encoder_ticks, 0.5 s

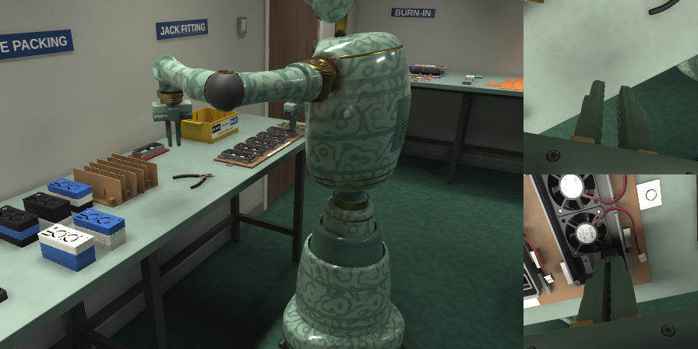R joints 80 76 -95 120 -133 86 25, 386 -363 44, 3 -3 -100, -5 -100 2, 3. L joints 110 75 -99 107 -123 110 -50, 441 410 193, 1 0 -100, -72 -70 -1, 13. Torso joints 302. Base. Camera -357 1397 607, 42 -82 -38, -89 -46 0
2958,2912,971,3415,530,3029,2335,3,3296,2906,921,3269,652,3300,1483,13,302,0,0,2048

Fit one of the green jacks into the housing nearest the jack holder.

2962,2900,972,3392,551,3045,2310,0,3296,2906,920,3268,652,3299,1483,13,302,0,0,2048
